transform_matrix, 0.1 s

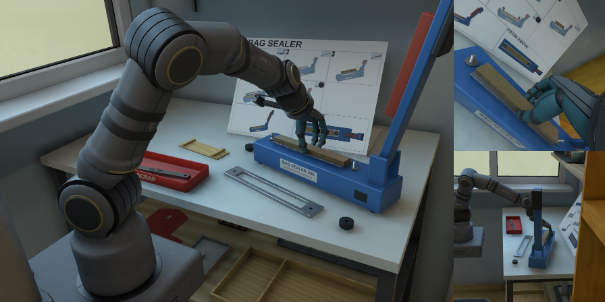R 520 -175 78, 0 -1 -100, 95 -33 0, 25, tips 12 21 105, 18 57 105, 3 60 106. Base. Camera -280 -479 484, 75 50 -43, 53 -85 -7
matrix: 0.326 0.945 -0.003 0.520 0.945 -0.326 -0.014 -0.175 -0.014 0.002 -1.000 0.078; gripper: 0.025; thumb: 0.012 0.021 0.105; index: 0.018 0.057 0.105; middle: 0.003 0.060 0.106
base: 0.000 0.000 0.000

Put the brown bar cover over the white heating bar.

matrix: 0.327 0.945 -0.003 0.520 0.945 -0.327 -0.014 -0.175 -0.014 0.002 -1.000 0.074; gripper: 0.010; thumb: 0.014 0.039 0.100; index: 0.017 0.046 0.102; middle: 0.003 0.052 0.103
